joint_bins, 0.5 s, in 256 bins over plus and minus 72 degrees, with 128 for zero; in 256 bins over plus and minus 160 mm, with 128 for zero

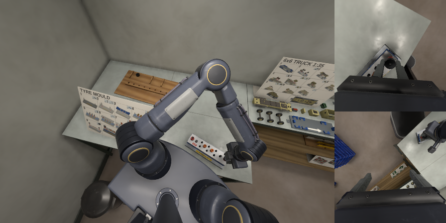R joints -16 -3 -39 97 -21 77 -4, 331 -431 1157, 1 0 -100, 29 96 0, 110. L joints -27 76 37 97 -68 57 -127, 293 -162 866, 1 0 -100, -78 -63 -1, 31. Torso joints 582. Base. Head 35 61. Camera 26 34 1577, 39 27 -88, 57 -82 0

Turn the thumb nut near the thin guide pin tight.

128 128 128 128 128 128 128 255 128 128 128 128 128 128 127 107 128 128 128 128 128 128
